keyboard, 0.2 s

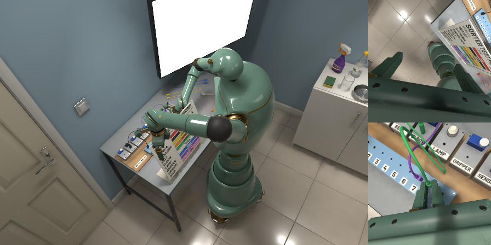R -248 1421 1183, -56 83 -9, -17 -1 99, 10. L -195 987 681, 0 100 0, 3 0 100, 110. Base. Camera 1487, -7 77 64, 100 10 0

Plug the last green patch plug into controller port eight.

R> d1 f1 x10
